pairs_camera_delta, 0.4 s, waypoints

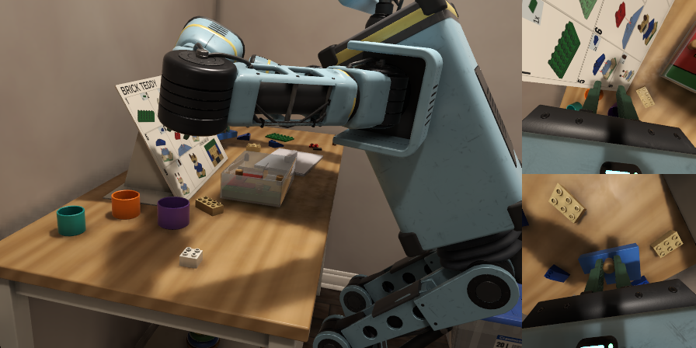R -129 -158 1492, -6 94 33, -65 21 -73, 19. L -180 -99 949, -45 73 50, 88 44 16, 29. Base. Camera 395, 7 -95 -32

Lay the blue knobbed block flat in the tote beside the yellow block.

R: position x=+28 y=-33 z=-66 rotation rx=+2.5 ry=-30.7 rz=-10.5 grip=-19 | L: position x=+0 y=+0 z=+0 | base forward=+0 left=+0 turn_left=+0.0
